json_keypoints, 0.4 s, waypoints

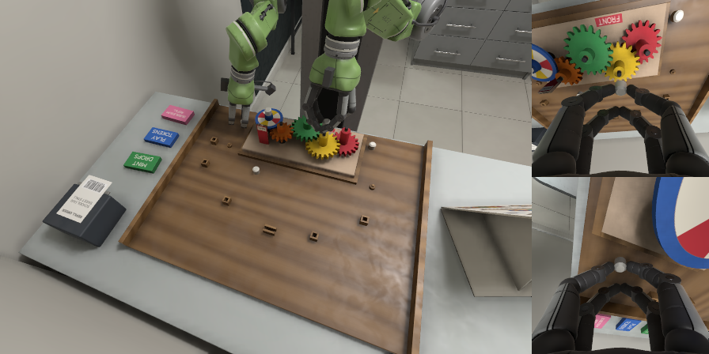R 349 -210 35, 10 -24 -97, 92 39 0, 14, tips 18 -15 146, 18 16 146, -18 6 146, -18 -6 146. L 410 56 154, 26 -4 -96, 17 99 1, 13, tips 19 15 146, 18 -14 147, -18 -7 146, -18 4 146. Base. Camera 838 122 596, -48 -26 -84, -35 93 -9
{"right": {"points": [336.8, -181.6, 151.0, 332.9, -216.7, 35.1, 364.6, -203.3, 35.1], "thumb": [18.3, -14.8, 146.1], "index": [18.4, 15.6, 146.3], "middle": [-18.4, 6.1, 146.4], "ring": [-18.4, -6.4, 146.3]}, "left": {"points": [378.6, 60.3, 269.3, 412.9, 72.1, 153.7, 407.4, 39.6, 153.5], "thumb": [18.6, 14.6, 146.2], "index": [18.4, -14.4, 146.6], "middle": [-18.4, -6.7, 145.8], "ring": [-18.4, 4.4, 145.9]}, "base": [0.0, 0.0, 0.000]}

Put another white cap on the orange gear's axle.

{"right": {"points": [337.5, -181.3, 150.9, 340.2, -213.7, 34.9, 358.6, -206.0, 34.9], "thumb": [18.3, -5.5, 143.2], "index": [18.4, 2.7, 141.4], "middle": [-18.4, -6.3, 140.1], "ring": [-18.4, 5.1, 140.0]}, "left": {"points": [376.5, 57.7, 267.3, 408.8, 62.8, 151.4, 405.4, 42.9, 151.3], "thumb": [18.6, 6.0, 143.0], "index": [18.4, -1.9, 142.1], "middle": [-18.4, 4.7, 140.8], "ring": [-18.4, -7.4, 140.0]}, "base": [-0.1, 0.1, 0.000]}
